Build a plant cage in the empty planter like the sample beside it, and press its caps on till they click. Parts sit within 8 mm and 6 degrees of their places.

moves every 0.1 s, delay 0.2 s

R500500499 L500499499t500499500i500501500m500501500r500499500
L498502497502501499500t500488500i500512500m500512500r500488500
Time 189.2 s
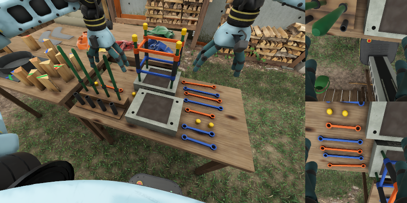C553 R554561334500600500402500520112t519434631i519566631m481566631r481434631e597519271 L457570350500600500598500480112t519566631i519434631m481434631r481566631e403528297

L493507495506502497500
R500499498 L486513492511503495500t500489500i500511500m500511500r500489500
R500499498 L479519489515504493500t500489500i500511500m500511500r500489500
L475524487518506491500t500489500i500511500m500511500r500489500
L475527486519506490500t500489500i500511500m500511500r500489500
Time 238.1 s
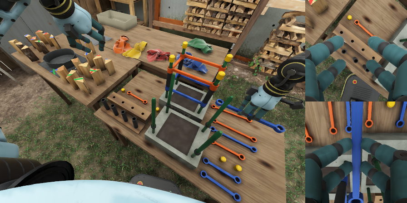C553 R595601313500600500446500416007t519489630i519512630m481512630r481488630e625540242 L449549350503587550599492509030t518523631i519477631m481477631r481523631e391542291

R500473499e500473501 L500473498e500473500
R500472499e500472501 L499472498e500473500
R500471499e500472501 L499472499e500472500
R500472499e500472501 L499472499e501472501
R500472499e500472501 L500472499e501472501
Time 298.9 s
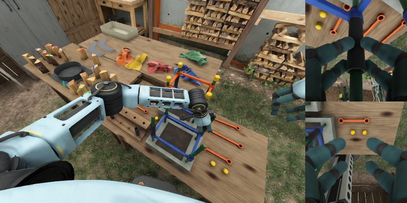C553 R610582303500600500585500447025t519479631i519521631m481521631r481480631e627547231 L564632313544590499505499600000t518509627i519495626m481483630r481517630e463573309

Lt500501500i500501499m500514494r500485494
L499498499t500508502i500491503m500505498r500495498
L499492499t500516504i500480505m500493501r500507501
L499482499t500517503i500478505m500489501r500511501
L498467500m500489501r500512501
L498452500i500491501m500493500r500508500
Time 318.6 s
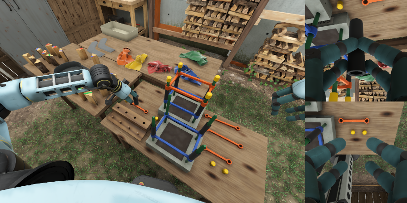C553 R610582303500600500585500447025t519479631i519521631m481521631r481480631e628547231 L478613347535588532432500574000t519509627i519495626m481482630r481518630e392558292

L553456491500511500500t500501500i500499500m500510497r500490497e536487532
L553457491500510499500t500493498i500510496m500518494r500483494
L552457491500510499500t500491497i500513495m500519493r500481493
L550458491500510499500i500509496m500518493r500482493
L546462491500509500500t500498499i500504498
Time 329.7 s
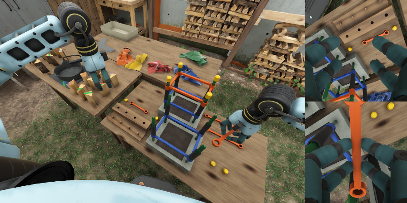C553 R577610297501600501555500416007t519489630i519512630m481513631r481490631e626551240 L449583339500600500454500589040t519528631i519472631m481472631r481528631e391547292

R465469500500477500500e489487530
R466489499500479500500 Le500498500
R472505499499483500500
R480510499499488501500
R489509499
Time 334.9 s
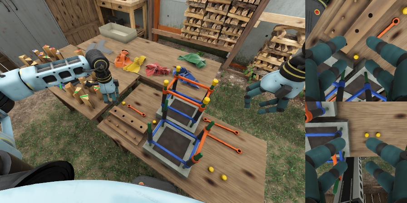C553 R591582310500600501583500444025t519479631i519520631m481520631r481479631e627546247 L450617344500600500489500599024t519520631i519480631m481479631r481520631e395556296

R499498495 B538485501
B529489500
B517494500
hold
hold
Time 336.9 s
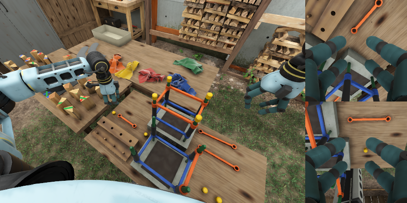C553 R591582309500600500583500444025t519479631i519520631m481520631r481479631e625545243 L450622344500600500494500600024t519520631i519480631m481479631r481520631e394558293

L502567510501521500500
L502568510501521500500
L502568510501521500500
L502568510501521500500
L502568509501522500500
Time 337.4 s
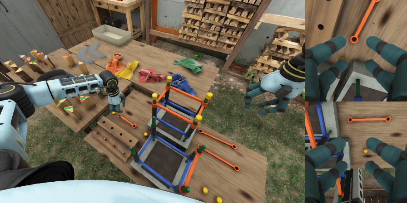C553 R591582309500600500583500444025t519479631i519520631m481520631r481479631e625545243 L451650349500600499523501597024t519520631i519480631m481480631r481520631e402569298

L502565509502521500500e534528509
L501560509502519500500
L501547507502515500500
L501533504501510500500
L501517502501506499500
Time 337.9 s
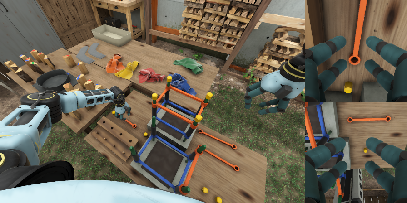C553 R591582309500600500583500444025t519479631i519520631m481520631r481479631e625545243 L452679353500600499552501586024t519520631i519480631m481480631r481520631e416581302

L500507500
L499502499501501500500
hold
hold
L500506499
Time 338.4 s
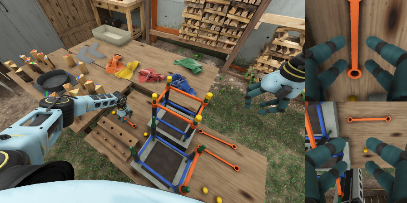C553 R591582309500600500583500444025t519479631i519520631m481520631r481479631e625545243 L452685354500600500558500582024t519520631i519480631m481480631r481520631e420584302

L500513499
L500520499
L500522499t500494500i500505500m500506500r500495500
L499520498
L499515499t500494500i500505500m500506500
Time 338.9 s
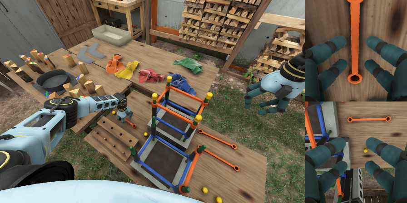C553 R591582309500600500583500444025t519479631i519520631m481520631r481479631e625545243 L452690354500600500558500582024t519520631i519480631m481480631r481520631e424588301

Lt500494500i500505500m500506500r500495500
L500503499i500505500m500505500r500495500
Li500505500
Lt500497499i500503499m500504499r500498499
Lt500493497i500508496m500509496r500493497
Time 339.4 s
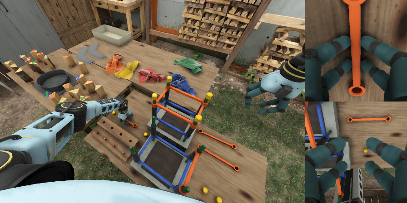C553 R591582309500600500583500444025t519479631i519520631m481520631r481479631e625545243 L452695354500600500558500582009t519512632i519486632m481488632r481514631e428590301

L499499499t500490495i500513493m500514493r500487494
L499489499t500490495i500514493m500515493r500486494
L500476499500501500500i500514494m500514494
L501460497500505500500
L502449494500511500500
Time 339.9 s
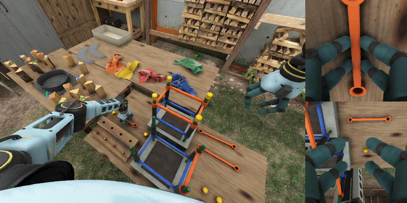C553 R591582309500600500583500444025t519479631i519520631m481520631r481479631e625545243 L452693354500600500558500582007t519510631i519487630m481489631r481512630e425588301

L505443490500516500500
L509442485500520500500
L515444478499523500500
L519447472499524500500
L522449469499524500500
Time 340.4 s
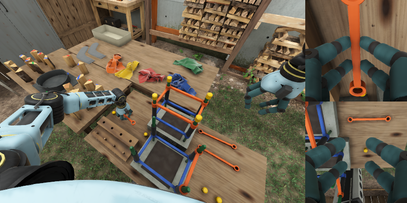C553 R591582309500600500583500444025t519479631i519520631m481520631r481479631e625545243 L455669350500600501575500566007t519510630i519487630m481489631r481512630e409575301

L522449468499523500500
L523449468499523500500
L523450467499523500500
L523450467499524500500e496481502
L523450468498524500500
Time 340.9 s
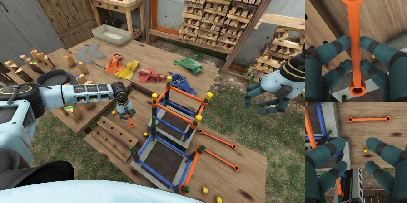C553 R591582309500600500583500444025t519479631i519520631m481520631r481479631e625545243 L464649338500600501592500539007t519510630i519487630m481489631r481512630e402566300

L523449468498524500500
L523450468499524500500
L523450467499524500500
L523450467499523500500
L523450467499523500500
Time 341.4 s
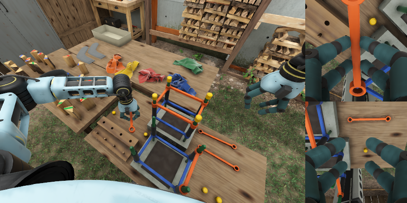C553 R591583309500600500583500444025t519479631i519520631m481520631r481479631e625545243 L475625323500600501600500501007t519510630i519487630m481489631r481512630e402559301

L523449468499524501500
L523450468499524501500e521479515
L523453467499523500500
L521466464499522500500
L518480461499521500500
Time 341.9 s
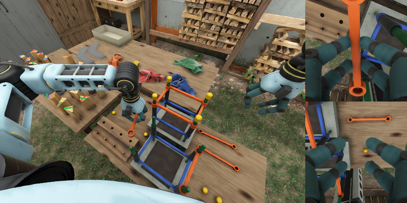C553 R591582309500600500583500444025t519479631i519520631m481520631r481479631e625545243 L484605311500600501595500470007t519510630i519487630m481489631r481512630e409551306

L513493466499517500500
L509500474499512500500
L504502485
hold
L500500497
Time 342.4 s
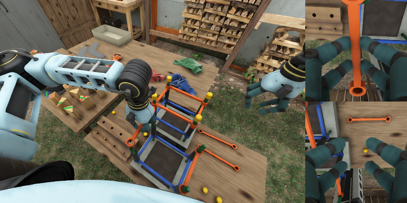C553 R591582309500600500583500444025t519479631i519520631m481520631r481479631e625545243 L491599297500600500584500446007t519510630i519487630m481489631r481512630e416548310

hold
hold
L499500498500502500500
L498500498500504500500
L498500498500504500500
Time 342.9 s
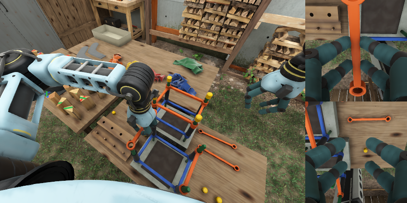C553 R591582309500600500583500444025t519479631i519520631m481520631r481479631e625545243 L492599296500600500584500445007t519510630i519487630m481489631r481512630e417549310

L498501498500504500500
L499507498
L499514498
L499518499
L499521499t500492497
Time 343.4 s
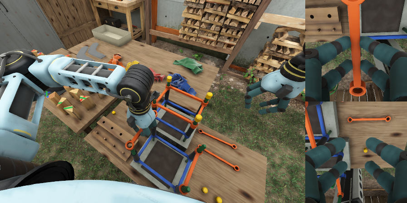C553 R591582309500600500583500444025t519479631i519520631m481520631r481479631e625545243 L491601296500600500581500441007t519510630i519487630m481489631r481512630e417550310

L499528499
L499536499501499499500
L499540499
L498540499
L499532499
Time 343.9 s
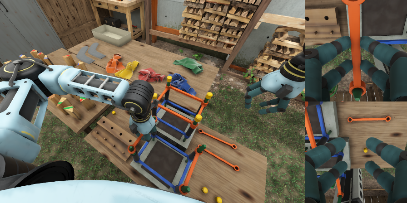C553 R591582309500600500583500444025t519479631i519520631m481520631r481479631e625545243 L491615296500600500581500442007t519511631i519487630m481489631r481512630e416556310

L499522499500500500500
L499512499
hold
hold
hold
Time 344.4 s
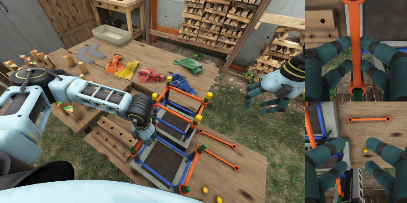C553 R591582309500600500583500444025t519479631i519520631m481520631r481479631e625545243 L491624296500600500581500442007t519511631i519487630m481489631r481512630e417561309

R502508500500504500500 L499499499t500494498i500510496m500510496r500490496
R506518501500508500500 L499497499t500498499i500504499m500504499r500497499
R511532502500514500500 L499488499t500501500i500499500m500499500r500501500
R515542503500518500500 L500478499t500503500i500497500m500497500r500503500e500486502
R516549505500521500500 L500463499t500505500i500495500m500495500r500505500
R515551508501522500500 L498453501t500509500i500492500m500491500r500508500
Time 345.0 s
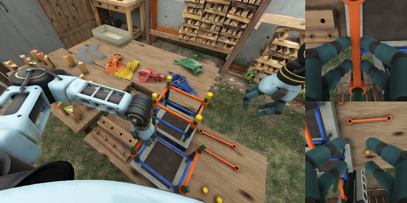C553 R594590310500600500576500435025t519479631i519520631m481520631r481479631e625548241 L491622295500600500581500442010t519512631i519486631m481488631r481514631e417559310

R513552512501522499500 L489451509t500507500i500495500m500493500r500505500
R511552515501523499500 L478456519t500504500
R510552517501523499500 L468465530
R509553518501523500500 L461472537
R508553517501523500500e492515519 L458476541
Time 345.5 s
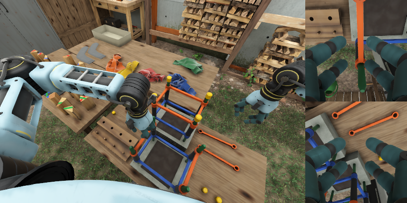C553 R600613315500600500551500414025t519479631i519520631m481520631r481479631e624554244 L487603300500600501581500442025t519521631i519480631m481480631r481520631e409550307

R508553515501523500500e491514520 L457478541
R508553511501523499500 L457479541
R508554508501523499500 L458479541
R507555504501523499500 L458479541
R506555501501523500500 L458479541
